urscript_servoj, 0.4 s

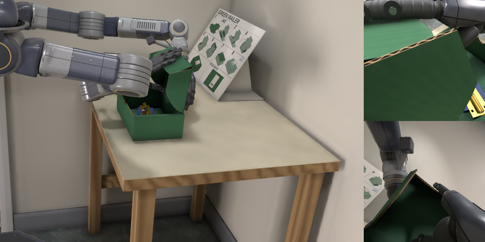R joints 12 80 -120 100 -25 -104 115, 562 -22 931, 91 -7 -41, 41 -4 91, 96, tips 15 15 125, 27 144 96, 5 153 103, -18 145 97, -38 124 84. L joints 6 82 -73 31 110 -84 -67, 595 4 854, -14 -3 -99, 3 100 -4, 96, tips 15 10 124, 21 -104 125, 4 -105 125, -13 -105 122, -28 -103 103. Torso joints 467. Base. Camera 86 -1296 1389, 36 84 -40, 93 -35 9
servoj([0.2008, 1.3889, -2.0912, 1.7430, -0.4282, -1.8230, 2.0073]) # right
rq_move(0) # right
set_thumb([0.015, 0.015, 0.125]) # right
set_index([0.027, 0.144, 0.096]) # right
set_middle([0.005, 0.153, 0.103]) # right
set_ring([-0.018, 0.145, 0.097]) # right
set_little([-0.038, 0.124, 0.084]) # right
servoj([0.1078, 1.4285, -1.2746, 0.5451, 1.9270, -1.4596, -1.1725]) # left
rq_move(0) # left
set_thumb([0.015, 0.010, 0.124]) # left
set_index([0.021, -0.104, 0.125]) # left
set_middle([0.004, -0.105, 0.125]) # left
set_ring([-0.013, -0.105, 0.122]) # left
set_little([-0.028, -0.103, 0.103]) # left
set_torso([0.467])
set_base([0.000, 0.000, 0.0000])

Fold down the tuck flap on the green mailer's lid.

servoj([0.2162, 1.4083, -2.0592, 1.7795, -0.3917, -1.8073, 1.9804]) # right
set_thumb([0.016, 0.015, 0.125]) # right
set_index([0.029, 0.145, 0.095]) # right
set_middle([0.005, 0.154, 0.102]) # right
set_little([-0.038, 0.123, 0.085]) # right
servoj([0.1110, 1.4283, -1.2758, 0.5528, 1.9247, -1.4549, -1.1692]) # left
set_thumb([0.016, 0.010, 0.124]) # left
set_index([0.022, -0.104, 0.125]) # left
set_base([0.000, 0.000, 0.0002])
